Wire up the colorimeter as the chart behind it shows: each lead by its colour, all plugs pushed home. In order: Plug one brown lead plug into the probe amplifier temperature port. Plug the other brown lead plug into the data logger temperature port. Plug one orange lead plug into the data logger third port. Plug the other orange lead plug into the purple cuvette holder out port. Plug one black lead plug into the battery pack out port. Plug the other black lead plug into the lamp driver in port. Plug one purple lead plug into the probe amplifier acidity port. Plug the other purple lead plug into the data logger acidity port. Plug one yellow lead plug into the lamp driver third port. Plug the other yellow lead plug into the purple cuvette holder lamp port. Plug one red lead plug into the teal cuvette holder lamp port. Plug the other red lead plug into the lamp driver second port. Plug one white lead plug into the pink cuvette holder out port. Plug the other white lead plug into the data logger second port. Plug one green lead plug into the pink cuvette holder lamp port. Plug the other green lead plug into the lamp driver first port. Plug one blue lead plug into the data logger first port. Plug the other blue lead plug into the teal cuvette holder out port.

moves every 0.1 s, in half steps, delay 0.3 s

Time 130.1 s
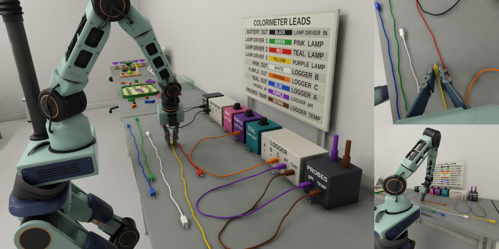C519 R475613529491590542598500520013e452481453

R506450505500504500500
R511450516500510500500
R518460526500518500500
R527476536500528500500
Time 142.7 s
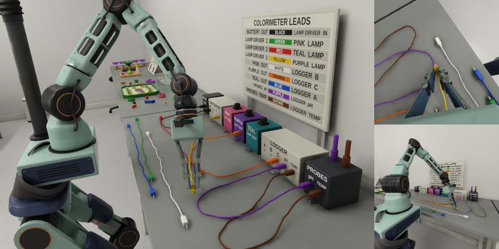C519 R496606433502591458400500496013e446482504

R526496576500462500500
R527496578502462499500
R527496578502462499500
R527498578500462500500
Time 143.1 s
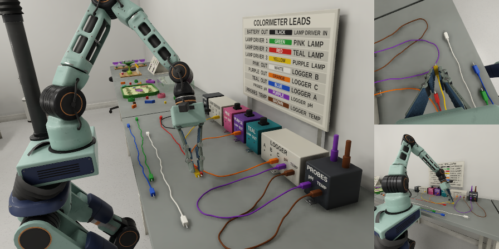C519 R500600445510591459403500476013e437477507

R526498576500462500500
R526496576502462499500
R527496578502462499500
R527496578500462500500
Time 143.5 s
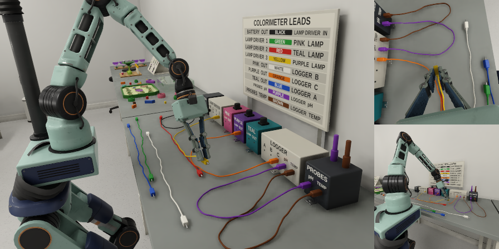C519 R505600460520591463412500452013e430475509

R526496576500462500500
R526496576502462499500
R525496578502462499500
R525496578500462500500
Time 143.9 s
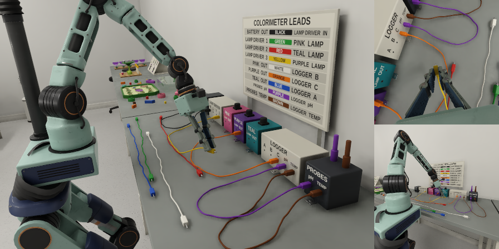C519 R511599479531591471432500426013e427474509

R526496576500462500500
R526496576502462499500
R525496576502462499500
R525496578500462500500
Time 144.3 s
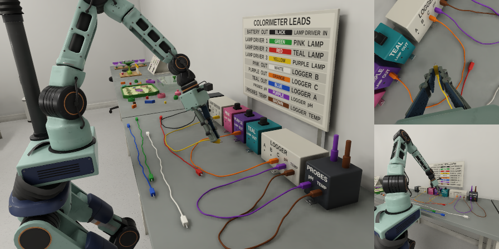C519 R517598497538591481456500410013e427473507

R525496576501462502500
R524498574502462501500
R523504564502466499500
R521510556502470499500
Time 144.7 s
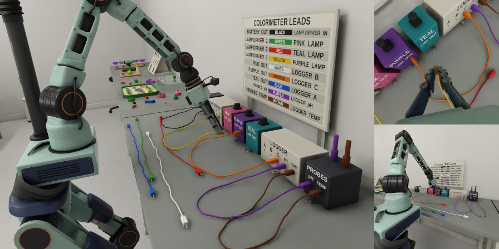C519 R522597511541591492481500402013e430474506

R516518547502474499500
R514524540500478500500
R512526532500482500500
R509522524500484500500
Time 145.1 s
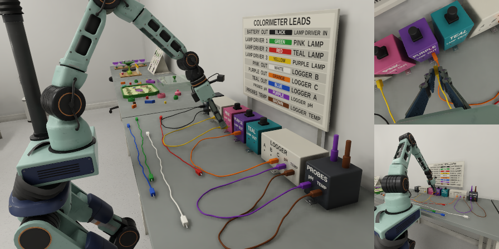C519 R527598528541591504510500401013e436476504

R505516517502488499500
R503510512502494499500
hold
hold
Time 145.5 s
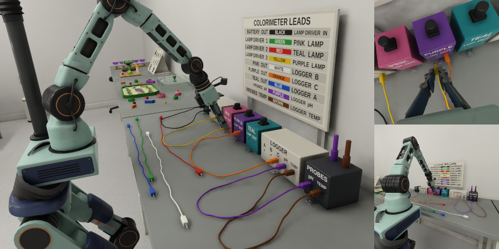C519 R530603536540591510524500403013e443479504

hold
R505502496
R511502495
R515504494
R517504495
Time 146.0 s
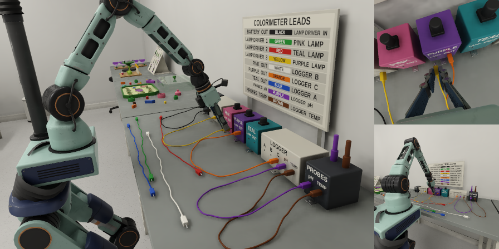C519 R530604537540591512527501404013e444480503

R518502499
R518500503
R516498504
R514498504
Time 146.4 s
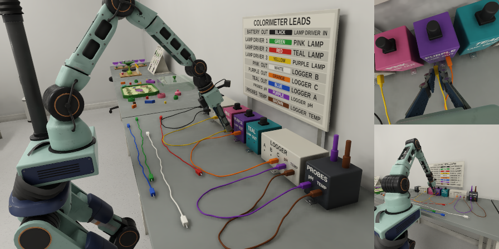C519 R533605536540591512527501404013e446481503

R511500503499500498500
hold
hold
R513500502
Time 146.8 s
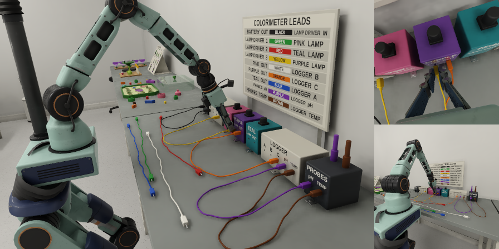C519 R536605536539591512527501404013e448482503

R516500504
R523500506
R527500507
R527500507
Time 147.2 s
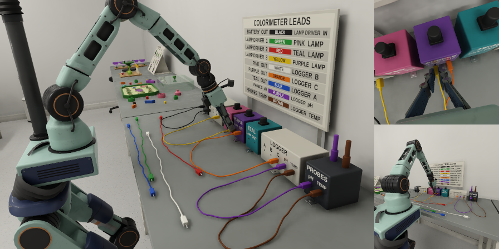C519 R536605537539591512527501404013e449483503

R525500507
hold
hold
R511500503
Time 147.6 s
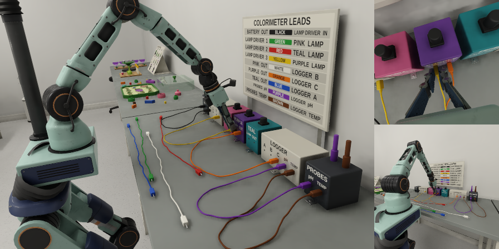C519 R537605537538592511527501404013e450484503

R500500500
R498498499
R499498498499500498517
hold
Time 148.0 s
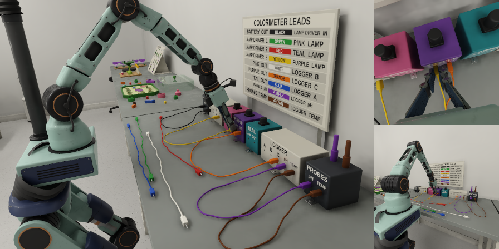C519 R537605537538592511527501404013e450484503

hold
hold
hold
hold
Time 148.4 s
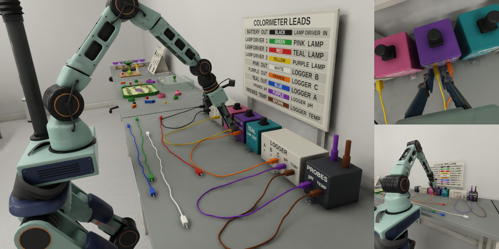C519 R537605537540591512527500404024e449483503

R496492499
R489482497
R481466493502502499500
R475458486500504500500
R470458476500510500500
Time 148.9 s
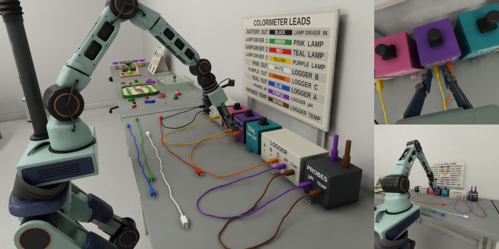C519 R537605537540591511527500404030e448482503

R466468464501518502500
R467484451500528500500
R469498444500534500500
R470504442500536500500
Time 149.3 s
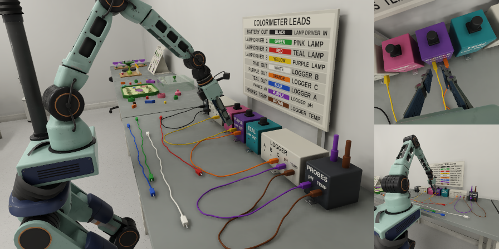C519 R532596534541591510524501403030e440476500

R471504438498536501500
R472504440498536501500
R470506440498538501500
R469506438500538500500
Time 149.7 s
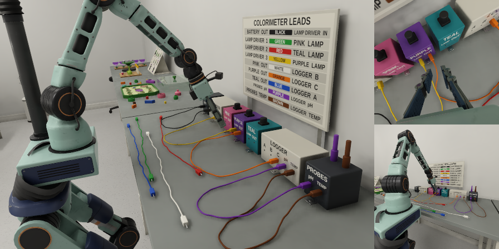C519 R525595522542591501500501400030e432473502

R469506438500536500500
R471506438499536502500
R472506440499536502500
R469508438498538501500
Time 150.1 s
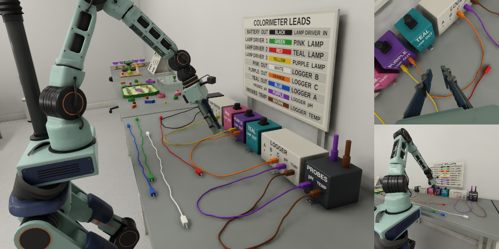C519 R519595510541591490476501403030e426472505

R467506439498538501500
R469506438498538501500
R470506440500536500500
R470510442500536500500
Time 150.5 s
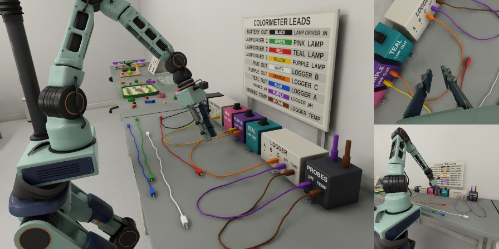C519 R512597494536591478447500415030e424472507

R472514446498534501500
R478522452498530501500
R482528459500526500500
R485530469500522500500
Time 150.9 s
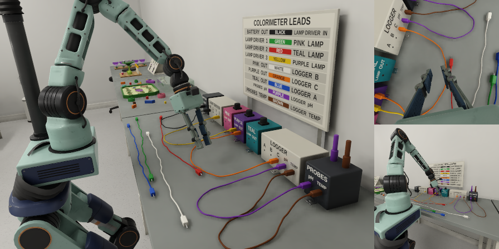C519 R505598481528591469425500434030e423473509

R487528477500518500500
R491522484500512500500
R497514490500506500500
R499506496
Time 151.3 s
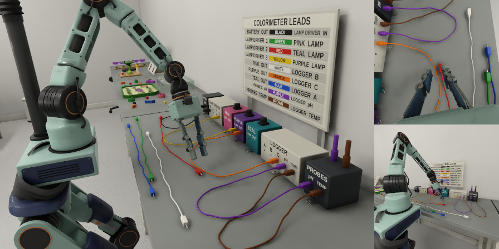C519 R501603473522591464414500449030e428476513

hold
hold
hold
hold
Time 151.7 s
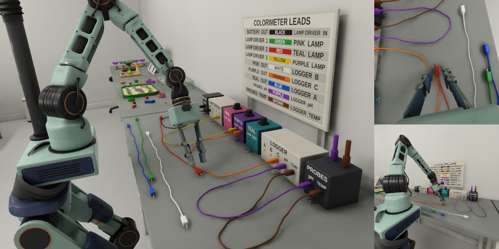C519 R500607469519591462410500456030e430478514

R501506498500502500500
R501514498500504500500
R500522500
R500526500
R499524498
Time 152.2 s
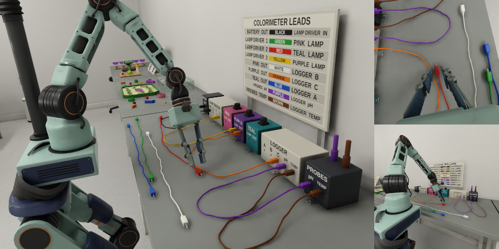C519 R500608469518591462410500457030e431479515

R500516500
R500508500
R500502500
hold
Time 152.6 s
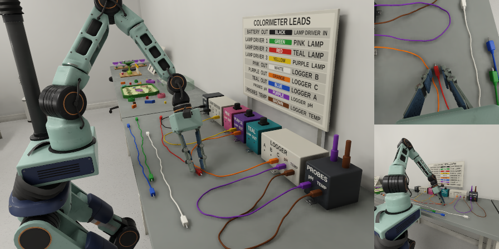C519 R500613469518591462410500457030e435482516

R500500500500500500470
R500500500
hold
hold
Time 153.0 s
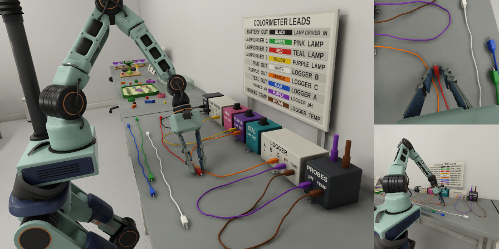C519 R500614469518591462410500457030e435482517

hold
hold
hold
hold
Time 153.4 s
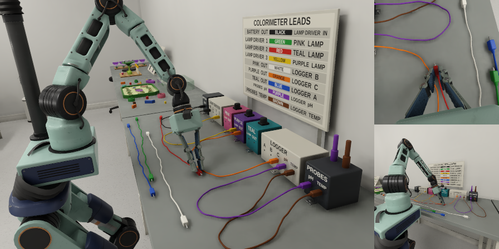C519 R500614469518591462410500457013e435482517

R500490500
R500478500
R501462502
R504452505500496500500
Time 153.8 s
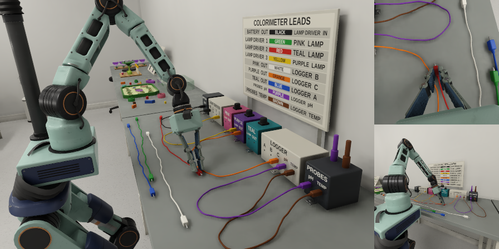C519 R500614469518591462410500457013e435482517

R512452511500488500500
R520458519498480501500
R529474529498472501500
R533488534500466500500
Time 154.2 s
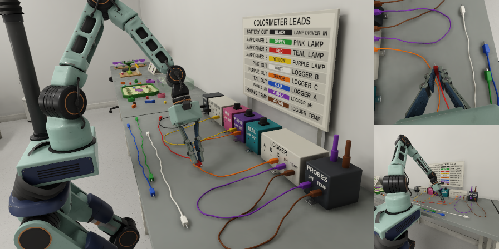C519 R500605470519591463411501455013e430478514

R535494535500462500500
R536494537502460499500
R537496539502462499500
R537496539500462500500
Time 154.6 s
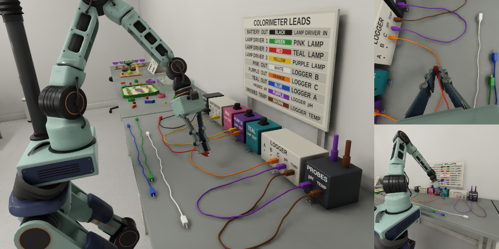C519 R507600476527591468423500436013e426474510

R537496539499462498500
R536494537502462499500
R535494535502462499500
R538494537500462500500
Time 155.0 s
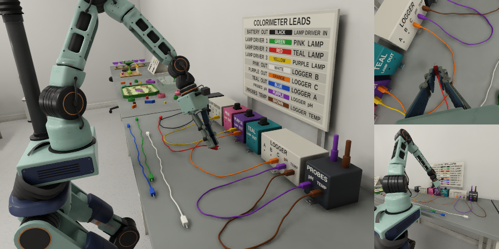C519 R514599484534591476442500418013e428473505

R537496539500462500500
R537494539502462499500
R534494536502462499500
R534496536500462500500
